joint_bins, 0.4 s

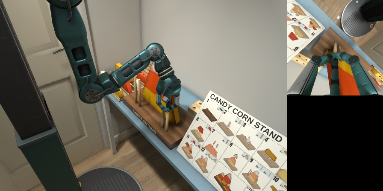R joints 10 -4 122 -35 -95 -127, 358 -115 183, 2 -1 -100, -29 96 -1, 0, tips 0 -7 153, 7 4 153, -7 4 153. Torso joints 788. Base. Camera -55 -629 780, 39 67 -63, 86 -51 -2

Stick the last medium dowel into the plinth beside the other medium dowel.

129 131 135 128 121 122 0 128 128 128 128 128 128 128 128 128 128 128 128 128
